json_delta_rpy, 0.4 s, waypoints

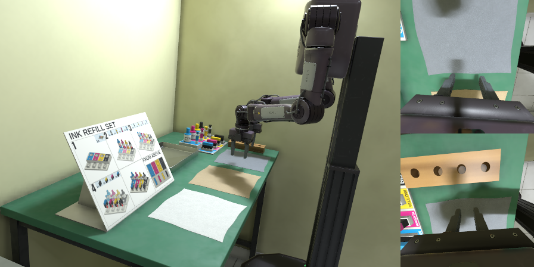R 323 -264 60, 0 0 -100, -100 4 0, 28. L 334 -36 62, 1 -5 -100, -99 17 -1, 55. Base. Camera 106 1344 499, 29 -93 -25, -94 -32 9

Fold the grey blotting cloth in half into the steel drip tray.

{"right": {"position": {"x": -0.1, "y": 0.1, "z": -0.1}, "rotation": {"roll": -0.1, "pitch": 0.0, "yaw": 0.0}}, "left": {"position": {"x": -2.0, "y": -15.4, "z": -2.2}, "rotation": {"roll": 2.9, "pitch": 0.2, "yaw": 7.1}}, "base": {"forward": 0.1, "left": 0.0, "turn_left": 0.0}}
